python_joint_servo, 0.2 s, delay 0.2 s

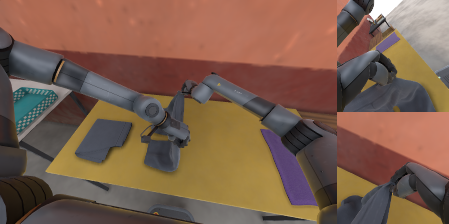R joints 61 38 -59 78 -152 41 -110, 717 8 478, 33 31 -89, 94 1 35, 0, tips 18 46 120, 25 59 124, 6 57 124, -13 53 121. L joints 105 64 -124 122 -50 16 132, 374 9 484, 0 -1 -100, -9 100 -1, 0, tips 17 -48 119, 24 -56 123, 6 -59 124, -13 -55 121. Torso joints 822. Base. Head 9 49. Camera 128 11 963, 65 10 -75, 15 -99 0
right.servo_j([1.064, 0.658, -1.035, 1.353, -2.649, 0.712, -1.916])
right.gripper.move(0.000)
right.move_thumb(0.018, 0.046, 0.120)
right.move_index(0.025, 0.059, 0.124)
right.move_middle(0.006, 0.057, 0.124)
right.move_ring(-0.013, 0.053, 0.121)
left.servo_j([1.826, 1.111, -2.159, 2.132, -0.879, 0.273, 2.307])
left.gripper.move(0.000)
left.move_thumb(0.017, -0.048, 0.119)
left.move_index(0.024, -0.056, 0.123)
left.move_middle(0.006, -0.059, 0.124)
left.move_ring(-0.013, -0.055, 0.121)
torso.move(0.822)
base.move(0.000, 0.000, 0.000)
head.move(0.151, 0.850)

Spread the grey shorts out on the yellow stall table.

right.servo_j([0.994, 0.713, -1.073, 1.313, -2.653, 0.606, -1.934])
right.move_thumb(0.021, 0.064, 0.111)
right.move_index(0.024, 0.042, 0.117)
right.move_middle(0.006, 0.049, 0.120)
right.move_ring(-0.013, 0.052, 0.121)
left.servo_j([1.679, 0.893, -2.126, 2.005, -0.878, 0.102, 2.303])
left.move_thumb(0.021, -0.064, 0.111)
left.move_index(0.023, -0.046, 0.119)
left.move_middle(0.006, -0.051, 0.120)
head.move(0.153, 0.849)
